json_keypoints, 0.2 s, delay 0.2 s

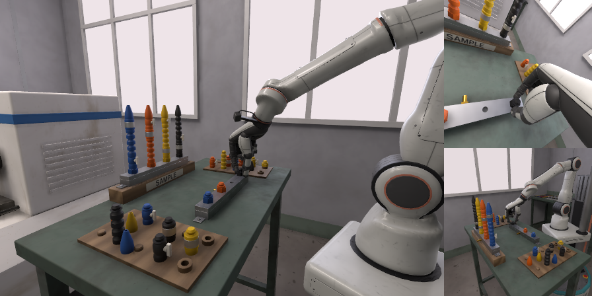R 507 57 873, 1 0 -100, 97 -26 1, 8, tips 16 45 177, 25 87 178, 9 63 99, -14 58 88, -31 58 79. Base. Camera -11 609 1108, 73 -65 -20, -66 -75 1
{"arm": {"points": [505.7, 57.2, 992.6, 493.1, 60.4, 872.4, 520.5, 53.1, 872.7], "thumb": [15.7, 45.4, 177.0], "index": [24.5, 86.8, 177.7], "middle": [9.0, 63.1, 99.0], "ring": [-14.2, 57.9, 88.2], "little": [-31.1, 58.4, 79.4]}, "base": [0.0, 0.0, 0.000]}

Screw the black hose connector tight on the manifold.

{"arm": {"points": [505.6, 57.7, 992.9, 489.9, 61.6, 872.7, 523.2, 52.7, 873.0], "thumb": [20.4, 42.0, 176.1], "index": [23.4, 92.7, 177.7], "middle": [9.0, 63.0, 98.1], "ring": [-14.3, 57.9, 88.3], "little": [-30.7, 58.4, 79.5]}}
